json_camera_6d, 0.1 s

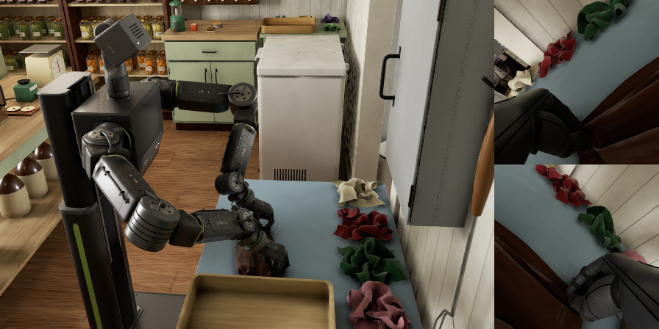R 79 298 1356, 4 88 47, 99 -8 7, 0, tips 13 41 101, 20 48 104, 5 47 103, -9 36 47, -19 35 43. L 53 207 1526, 4 88 47, -99 11 -11, 0, tips 13 -37 103, 15 -47 105, 4 -42 103, -8 -36 47, -18 -35 43. Base. Camera 1675, -3 -88 -47
{"right": {"position": [0.079, 0.298, 1.356], "rotation": [-0.100, -0.468, 0.878, 0.994, -0.083, 0.069], "gripper": 0.000, "thumb": [0.013, 0.041, 0.101], "index": [0.020, 0.048, 0.104], "middle": [0.005, 0.047, 0.103], "ring": [-0.009, 0.036, 0.047], "little": [-0.019, 0.035, 0.043]}, "left": {"position": [0.053, 0.207, 1.526], "rotation": [0.150, 0.457, -0.877, -0.988, 0.109, -0.112], "gripper": 0.000, "thumb": [0.013, -0.037, 0.103], "index": [0.015, -0.047, 0.105], "middle": [0.004, -0.042, 0.103], "ring": [-0.008, -0.036, 0.047], "little": [-0.018, -0.035, 0.043]}, "base": [0.000, 0.000, 0.000]}

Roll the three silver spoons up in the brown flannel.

{"right": {"position": [0.078, 0.296, 1.355], "rotation": [-0.100, -0.467, 0.878, 0.994, -0.090, 0.065], "gripper": 0.000, "thumb": [0.016, 0.059, 0.091], "index": [0.017, 0.036, 0.099], "middle": [0.004, 0.038, 0.099], "ring": [-0.009, 0.036, 0.047], "little": [-0.018, 0.035, 0.043]}, "left": {"position": [0.052, 0.206, 1.527], "rotation": [0.151, 0.459, -0.875, -0.988, 0.107, -0.115], "gripper": 0.000, "thumb": [0.016, -0.059, 0.091], "index": [0.016, -0.032, 0.098], "middle": [0.004, -0.033, 0.098], "ring": [-0.009, -0.036, 0.047], "little": [-0.018, -0.034, 0.043]}, "base": [0.000, 0.000, 0.000]}
